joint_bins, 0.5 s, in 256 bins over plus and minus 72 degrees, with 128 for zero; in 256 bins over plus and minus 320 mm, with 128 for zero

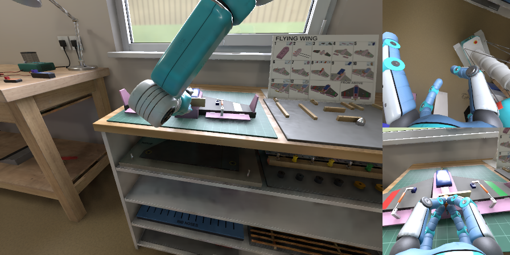R joints 92 34 -123 94 -142 100 106, 565 -321 77, 64 -73 -25, -62 -29 -72, 7, tips 0 -9 123, 10 0 123, 0 11 123, -13 0 123. L joints 116 72 -108 119 -69 70 -16, 397 253 196, 0 0 -100, 24 -97 0, 26, tips 0 20 123, 96 0 108, 0 -19 123, -93 0 111. Torso joints 412. Base. Head -36 28. Camera 151 -53 233, 72 -52 -46, -58 -81 0

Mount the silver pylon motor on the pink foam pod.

130 125 127 130 131 131 121 32 128 125 128 131 128 128 128 130 128 126 128 128 128 128 128 128 128 128 128 52 128 128 128 128 128 128 128 128 128 128 128 128 128 128 128 128 128 128
